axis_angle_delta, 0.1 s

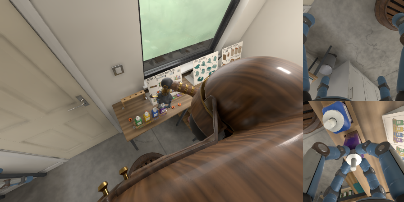R 438 -409 949, 0 1 -100, 28 -96 -1, 30, tips 0 -25 179, 25 -5 179, 7 25 179, -24 5 178. L 366 515 1194, 0 0 -100, 0 -100 0, 195, tips 0 110 179, 110 0 179, 0 -110 179, -110 0 179. Base. Head -35 55. Camera 92 -40 1733, 47 -33 -82, -57 -82 0

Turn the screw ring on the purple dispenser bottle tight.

right position: 0.0 -0.1 1.6; rotation: -0.11 0.13 -0.99 0.3; gripper: 3.6; thumb: 0.0 -0.4 0.0; index: 0.4 0.2 0.0; middle: -0.2 0.5 0.0; ring: -0.4 -0.1 0.0
left position: 0.0 0.0 0.0
base: 0.0 0.0 0.0
